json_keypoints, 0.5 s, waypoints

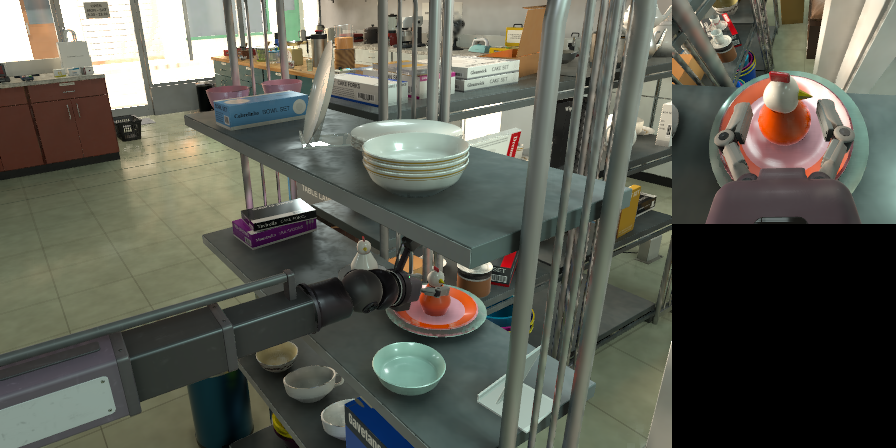R 702 624 77, 58 75 -31, 79 -61 0, 58. Camera 732 -303 599, -21 90 -39, 98 21 -4
{"arm": {"points": [632.3, 533.9, 114.1, 671.6, 648.0, 77.6, 732.9, 600.4, 77.2]}}

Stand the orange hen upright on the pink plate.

{"arm": {"points": [567.5, 449.5, 120.8, 608.5, 565.5, 93.1, 669.8, 517.8, 93.2]}}
